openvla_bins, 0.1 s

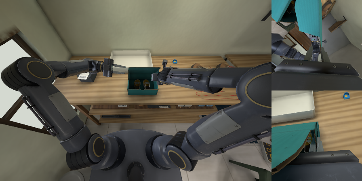R 157 -89 669, 1 -8 100, 100 3 0, 2. L -79 -131 576, 99 15 -1, 14 -97 -20, 27. Base. Camera 629, 0 -58 -82

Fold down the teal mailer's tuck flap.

128 128 128 128 128 128 0 129 126 128 119 139 122 63 128 128 128
